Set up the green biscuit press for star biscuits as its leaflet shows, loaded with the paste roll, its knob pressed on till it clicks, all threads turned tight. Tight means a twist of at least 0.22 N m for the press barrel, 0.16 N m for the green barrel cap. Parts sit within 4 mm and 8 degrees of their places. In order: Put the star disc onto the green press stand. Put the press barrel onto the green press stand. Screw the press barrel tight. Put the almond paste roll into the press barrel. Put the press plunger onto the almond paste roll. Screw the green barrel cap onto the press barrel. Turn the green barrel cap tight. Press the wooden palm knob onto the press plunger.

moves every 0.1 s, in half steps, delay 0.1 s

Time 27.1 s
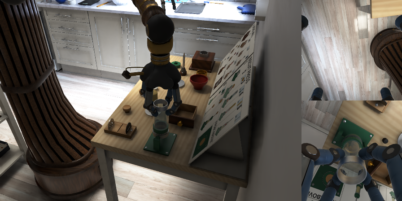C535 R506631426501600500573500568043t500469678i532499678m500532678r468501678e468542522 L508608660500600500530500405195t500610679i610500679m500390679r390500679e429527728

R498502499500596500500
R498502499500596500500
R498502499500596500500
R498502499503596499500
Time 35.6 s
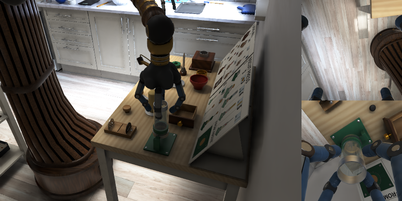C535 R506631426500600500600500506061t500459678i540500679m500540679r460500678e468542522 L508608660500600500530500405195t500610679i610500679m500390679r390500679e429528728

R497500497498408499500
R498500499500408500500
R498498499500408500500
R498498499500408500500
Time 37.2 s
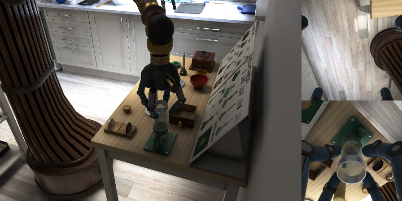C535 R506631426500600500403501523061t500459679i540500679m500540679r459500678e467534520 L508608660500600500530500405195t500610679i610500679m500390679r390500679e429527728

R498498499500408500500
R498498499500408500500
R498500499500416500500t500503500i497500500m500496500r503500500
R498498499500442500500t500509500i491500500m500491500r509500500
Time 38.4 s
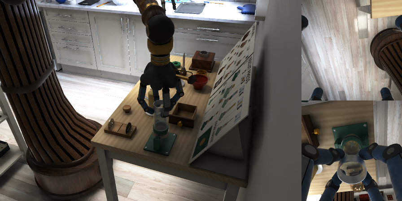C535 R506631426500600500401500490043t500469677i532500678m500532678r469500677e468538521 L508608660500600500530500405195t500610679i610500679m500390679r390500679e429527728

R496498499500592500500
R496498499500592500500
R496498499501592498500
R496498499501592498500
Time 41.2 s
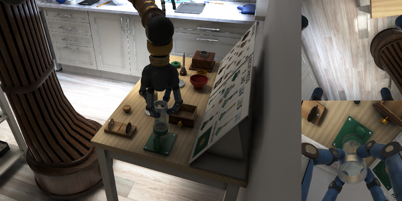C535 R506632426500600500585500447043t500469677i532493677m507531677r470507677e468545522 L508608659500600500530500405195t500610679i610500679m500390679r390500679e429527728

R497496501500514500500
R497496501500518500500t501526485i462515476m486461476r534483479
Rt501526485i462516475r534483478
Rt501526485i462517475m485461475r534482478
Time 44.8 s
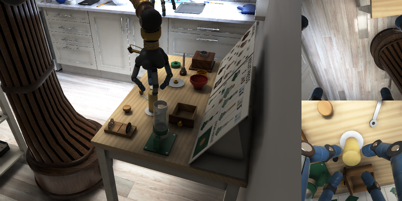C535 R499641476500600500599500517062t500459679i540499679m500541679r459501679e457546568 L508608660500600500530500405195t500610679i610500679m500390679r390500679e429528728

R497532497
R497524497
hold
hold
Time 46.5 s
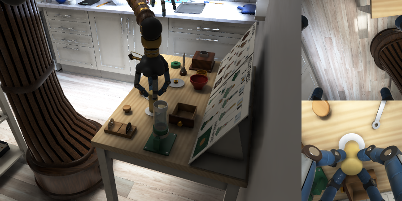C535 R499648476500600500599500517036t500472679i528500678m500528679r471500678e458549568 L508608660500600500530500405195t500610679i610500679m500390679r390500679e429528728

R499464497500494500500i495500498m500495498
R497438495500488500500
R497416491500478500500
R500404481500470500500
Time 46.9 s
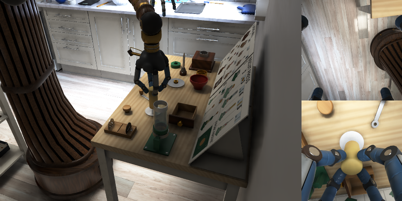C535 R499638476500600499597500524036t500472678i528500678m500528678r472500678e457542568 L508608660500600500530500405195t500610679i610500679m500390679r390500679e429528728

R503402470502466501500
R504406455502466501500
R505412443500466500500
R508420433500466500500
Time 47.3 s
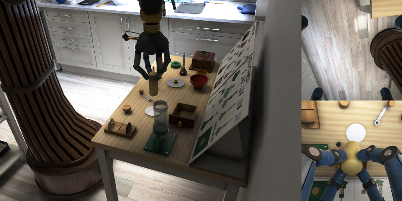C535 R500617468501600500588499548035t500473678i527500678m500528678r472500678e459531561 L508608660500600500530500405195t500610679i610500679m500390679r390500679e429528728

R508426427500466500500
R508434421500466500500
R510442415500466500500
R511448411500466500500
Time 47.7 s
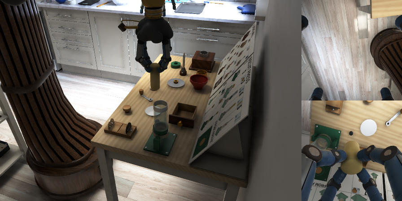C535 R503602452500600500572500569035t500473678i527500678m500527678r472500678e462523545 L508608660500600500530500405195t500610679i610500679m500390679r390500679e429528728

R510454407500466500500
R510466409501468498500
R510490415499470497500
R507512437499476497500
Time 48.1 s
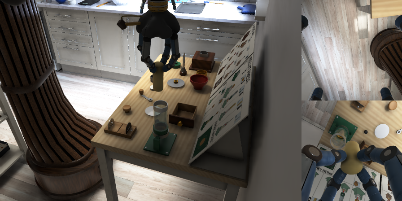C535 R505593432500600500552500585035t500473678i527500678m500527678r472500678e465520526 L508608660500600500530500405195t500610679i610500679m500390679r390500679e429528728

R501528469499484497500
R499528491499492497500
R497514501498496499500
R497502503
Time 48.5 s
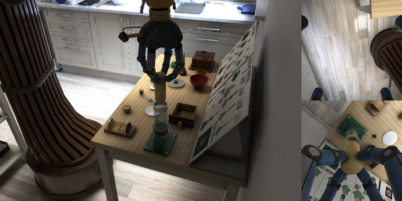C535 R506599426500600500542500591035t500473678i527500678m500527678r472500678e465523522 L508608659500600500530500405195t500610679i610500679m500390679r390500679e429528728

hold
hold
R497510497
R498522499
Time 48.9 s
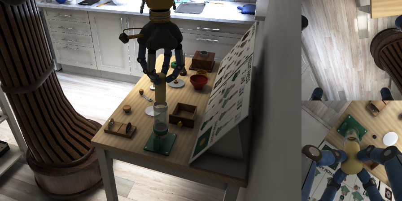C535 R506599426500600499542500591035t500473678i527500678m500527678r472500678e465523522 L508608660500600500530500405195t500610679i610500679m500390679r390500679e429528728

R498526499
R498526499
R496538499
R496552499
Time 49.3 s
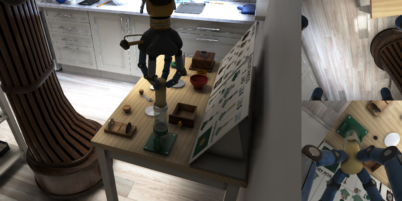C535 R507606426500600499542500591035t500473678i527500678m500527678r472500678e466527522 L508608660500600500530500405195t500610679i610500679m500390679r390500679e429528728

R496560499
R499562497
R498550499
R496534499
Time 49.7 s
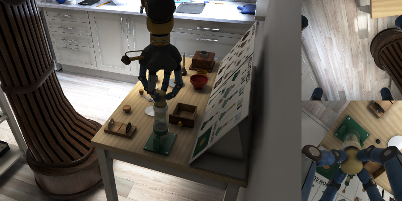C535 R506620426500600500542500591035t500473678i527500678m500527678r472500678e467534522 L508608660500600500530500405195t500610679i610500679m500390679r390500679e429528728

R498516499
hold
hold
hold
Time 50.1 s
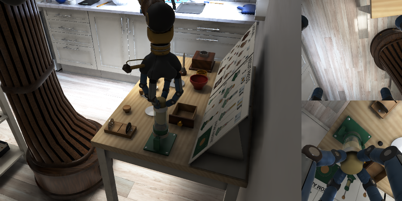C535 R507623426500600500542500591035t500473678i527500678m500527678r472500678e467535522 L508608660500600500530500405195t500610679i610500679m500390679r390500679e429528728

R496496499t500502499i498499499m500498499r502500499
Rt500501500i499500500m500499500r501500500
R498496499t500499500i501500500m500501500r499500500
R498496499t500498500i502500500m500502500r498500500
Rt500497500i503500500m500503500r497500500
Rt500495500i506500500m500506500r494500500
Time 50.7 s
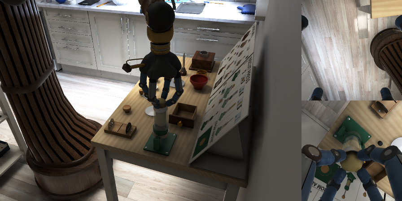C535 R506622426500600499542500591038t500471678i529500678m500529678r471500678e467535522 L508608660500600500530500405195t500610679i610500679m500390679r390500679e429528728

Rt500489500i511500500m500511500r489500500
R497496501t500503500i497500500m500497500r503500500
R497478510500494500500t500505501i495500501m500495501
R495460522500486500500t500511500i489500500m500489500r511500500
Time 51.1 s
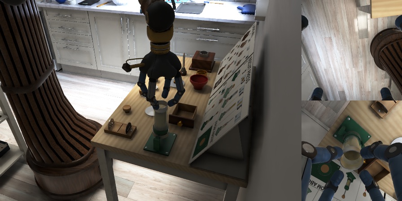C535 R506621427500600500541500591047t500467679i533500679m500533679r466500679e467534523 L508608660500600500530500405195t500610679i610500679m500390679r390500679e429528728

R492462552500476500500t500502499i496500499m500496499r504500499
R491476583500468500500t500505498i492500497m500492497r507500498
R492490600500466500500t500502500i498500500m500498500r503500500
R491500602501464503500t500502499i497500499m500497499r503500499
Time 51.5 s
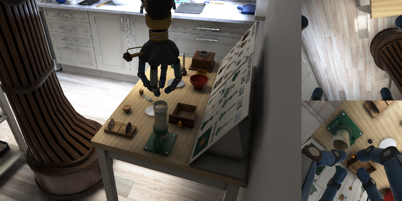C535 R505615443501600499519500598029t500475678i524500677m500524678r476500678e465528539 L508608660500600500530500405195t500610679i610500679m500390679r390500679e429528728

R490508599501464503500t500503499i496500498m500496498r504500498
R490510598502464501500t500499500i501500500m500501500r499500500
R490512598502464501500t500502500i498500499m500497499r502500499
R489512595499464502500i497500499m500497499r503500499
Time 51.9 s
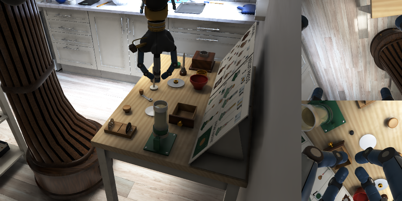C535 R504616463501600500495500600027t500476677i523500677m500523677r477500677e459526558 L508608660500600500530500405195t500610679i610500679m500390679r390500679e429528728

R489514595499464502500
R490516598500464500500t500501499
R492518598502464501500t500498501i504500502m500504502r496500502
R490518598501464503500t500501500i500500501m500500501r500500501
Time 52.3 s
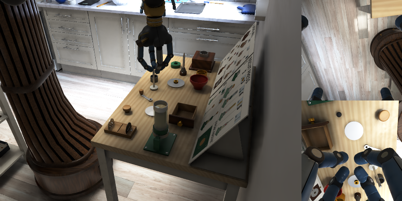C535 R502620485501600499468501595022t500478677i520500676m500520676r480500676e451525575 L508608660500600500530500405195t500610679i610500679m500390679r390500679e429528728

R491518596500464500500i499500500m500499500r501500500
R491518596500464500500t500503499m500497499
R491520596502466501500t500497502i504500502m500504502r496500502e458512560
R492522594502466501500
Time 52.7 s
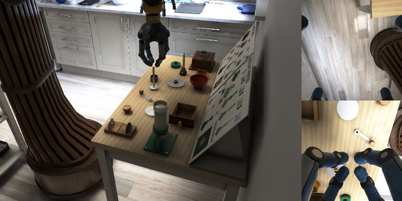C535 R501624506501600499443501582021t500479677i520500676m500520677r480500676e441525590 L508608660500600500530500405195t500610679i610500679m500390679r390500679e430527728

R490526585500466500500
R492530571500470500500t500499500
R493534542502480501500
R496532511502490501500
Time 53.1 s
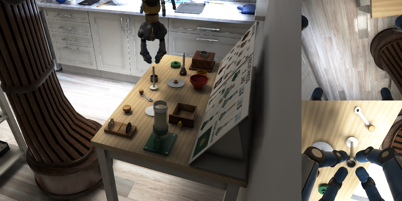C535 R500630524501600499425501566029t500475679i524500679m500524679r475500679e434528599 L508608660500600500530500405195t500610679i610500679m500390679r390500679e430527728

R499520497500496500500
hold
hold
hold
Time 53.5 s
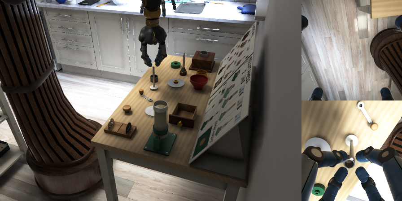C535 R500634525500600499423501564029t500475679i524500679m500524679r475500679e434529599 L508608659500600500530500405195t500610679i610500679m500390679r390500679e430527728

R497518497
R499540497
R499552497
R499552497
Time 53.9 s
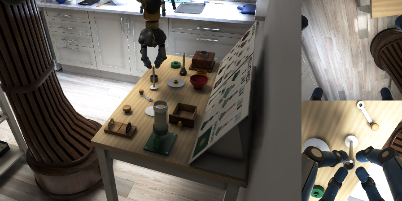C535 R500640525500600499423500564029t500475679i524500679m500524679r475500679e435534598 L508608660500600500530500405195t500610679i610500679m500390679r390500679e430527728

R497546497
R496538499
R496522499
hold
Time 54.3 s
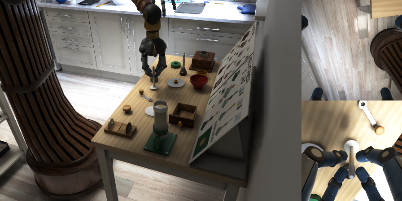C535 R500650525500600499423500564029t500475679i524500679m500524679r475500679e437539598 L508608660500600500530500405195t500610679i610500679m500390679r390500679e430527728

hold
R498500499t500502500i498500500m500497500r502500500
R499504497t500505500i495500500m500495500r505500500
hold
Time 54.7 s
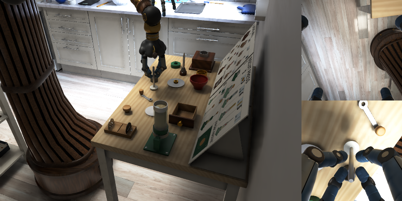C535 R500651525500600499423501564023t500478679i522500679m500521679r478500679e437539598 L508608660500600500530500405195t500610679i610500679m500390679r390500679e430527728

Rt500505500i495500500m500495500r505500500
R498498499t500505500i495500500m500495500r505500500
Rt500505500i495500500m500495500r505500500
Rt500505500i495500500m500494500r505500500
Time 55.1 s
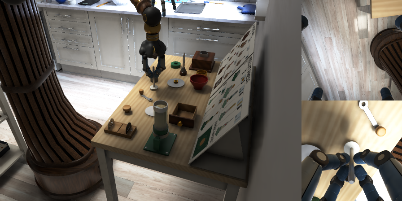C535 R500651525500600499423501564013t500484679i517500679m500516679r483500679e437539598 L508608660500600500530500405195t500610679i610500679m500390679r390500679e430527728

Rt500505500i494500500m500494500r505500500
Rt500505500i494500500m500494500r506500500
R499494497t500500499i499500499m500499499r506500499
R498478493502496501500t500505497i493500495m500492495r507500496
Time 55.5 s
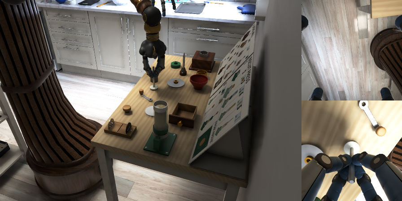C535 R500650525500600499423501564007t500486680i514500680m500513681r487500680e437539598 L508608660500600500530500405195t500610679i610500679m500390679r390500679e430527728

R499458483500490500500t500513492i482500488m500481488r517500489
R501446458500480500500t500516491i477500486m500477486r520500486
R501444435500470500500i477500486m500476485r521500486
R502446421500466500500t500517490i475500484m500474483r523500484
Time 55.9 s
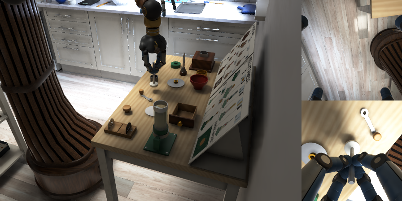C535 R500640517500600500415501552004t500488678i512500679m500512679r488500679e440533594 L508608660500600500530500405195t500610679i610500679m500390679r390500679e430527728

R503448417500464500500t500519488i472500481m500472481r526501482
R504450420500464500500i471500480m500471479r527501480
R504452421500464500500m500471480
R502452421500464500500r527500481
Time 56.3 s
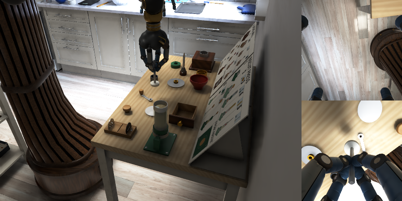C535 R502629499500600500404500527003t500488678i512500678m500511679r489500678e447527583 L508608660500600500530500405195t500610679i610500679m500390679r390500679e430527728

R502450419500464500500
R503452417500464500500
R505454418500466500500
R503454417500466500500
